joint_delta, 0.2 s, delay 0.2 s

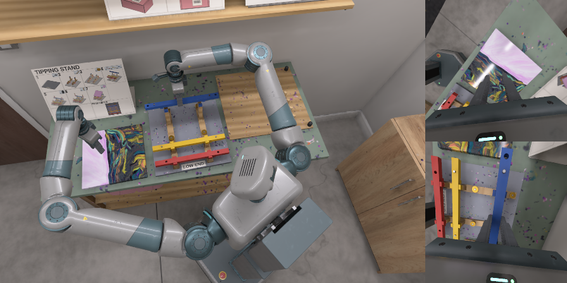R joints 113 23 -100 87 -68 90 0, 634 -88 190, 0 1 -100, 89 -46 -1, 23. L joints 114 45 -104 84 106 -95 -32, 659 337 184, 0 0 -100, 94 34 0, 36. Torso joints 606. Base. Camera -43 283 1228, 35 -30 -89, -63 -77 1

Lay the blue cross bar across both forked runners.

R493502496508493492509477
